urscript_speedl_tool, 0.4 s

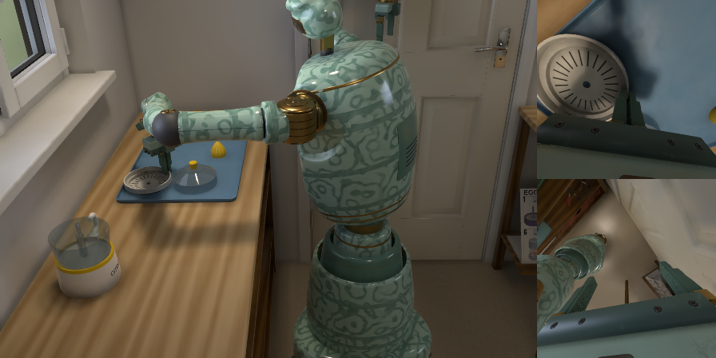R 385 547 1954, 0 100 0, 47 0 88, 110. L -359 822 1544, 0 100 0, 74 0 67, 3. Base. Camera 1651, -2 49 87, 100 5 0

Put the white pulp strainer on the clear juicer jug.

speedl(in_tool([0.000, 0.000, 0.000, 0.00, 0.00, 0.00]), a=5) # right
rq_move(0) # right
speedl(in_tool([-0.001, -0.001, -0.032, 0.00, 0.00, 0.00]), a=5) # left
rq_move(253) # left
set_base([0.000, 0.000, 0.000])
